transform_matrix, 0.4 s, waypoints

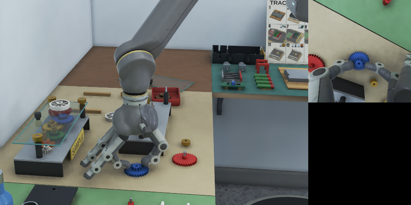R 571 443 16, 0 0 -100, 91 40 0, 28, tips 0 -27 158, 30 125 157, 0 24 160, -30 124 157. Base. Camera 400 1452 603, 11 -92 -37, -99 -13 1
matrix: -0.404 0.915 0.002 0.571 0.915 0.404 0.001 0.443 0.001 0.002 -1.000 0.016; gripper: 0.028; thumb: 0.000 -0.027 0.158; index: 0.030 0.125 0.157; middle: 0.000 0.024 0.160; ring: -0.030 0.124 0.157
base: 0.000 0.000 0.000

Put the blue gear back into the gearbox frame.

matrix: -0.404 0.915 0.002 0.571 0.915 0.404 0.001 0.443 0.001 0.002 -1.000 0.014; gripper: 0.016; thumb: 0.000 -0.021 0.158; index: 0.030 0.124 0.158; middle: 0.000 0.017 0.160
